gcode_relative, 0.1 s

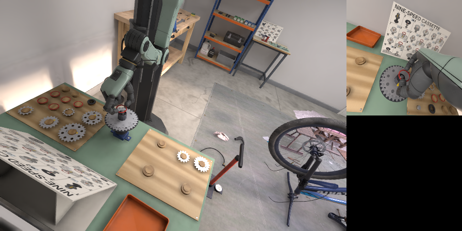R 438 -316 163, 12 15 -98, 43 -90 -8, 19, tips 22 30 128, 23 83 131, 8 52 82, -13 50 73. Base. Camera 900 -448 637, -56 48 -68, 43 87 26

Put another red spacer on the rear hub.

G91 G1 X0.7 Y0.5 Z-5.5 A0.0 B0.0 C0.0 S15.8
